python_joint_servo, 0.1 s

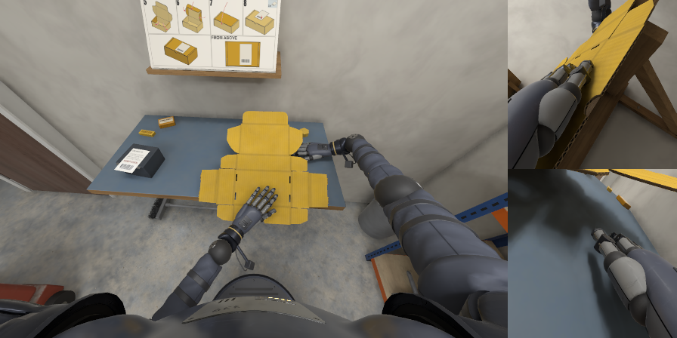R joints 56 24 -47 24 112 -76 -102, 638 -232 816, 7 34 -94, 19 92 34, 29, tips 55 104 74, 27 143 97, 4 153 102, -18 145 97, -40 121 88. L joints -16 10 -32 101 -40 4 18, 427 -19 792, 74 -25 -62, -37 63 -69, 30, tips 55 -104 75, 26 -144 96, 4 -153 102, -18 -145 98, -40 -124 85. Torso joints 727. Base. Head 0 52. Camera 124 0 1432, 62 0 -79, 0 -100 0
right.servo_j([0.980, 0.421, -0.812, 0.412, 1.959, -1.334, -1.781])
right.gripper.move(0.029)
right.move_thumb(0.055, 0.104, 0.074)
right.move_index(0.027, 0.143, 0.097)
right.move_middle(0.004, 0.153, 0.102)
right.move_ring(-0.018, 0.145, 0.097)
right.move_little(-0.040, 0.121, 0.088)
left.servo_j([-0.275, 0.173, -0.551, 1.762, -0.700, 0.062, 0.312])
left.gripper.move(0.030)
left.move_thumb(0.055, -0.104, 0.075)
left.move_index(0.026, -0.144, 0.096)
left.move_middle(0.004, -0.153, 0.102)
left.move_ring(-0.018, -0.145, 0.098)
left.move_little(-0.040, -0.124, 0.085)
torso.move(0.727)
base.move(0.000, 0.000, 0.000)
head.move(0.000, 0.906)

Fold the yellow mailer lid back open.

right.servo_j([1.027, 0.356, -0.815, 0.294, 1.945, -1.358, -1.834])
right.move_middle(0.005, 0.153, 0.102)
right.move_ring(-0.018, 0.144, 0.098)
right.move_little(-0.040, 0.122, 0.086)
left.servo_j([-0.271, 0.168, -0.557, 1.755, -0.709, 0.039, 0.303])
left.gripper.move(0.031)
left.move_thumb(0.060, -0.101, 0.076)
left.move_index(0.026, -0.142, 0.099)
left.move_middle(0.006, -0.152, 0.104)
left.move_little(-0.040, -0.124, 0.084)
head.move(0.001, 0.906)
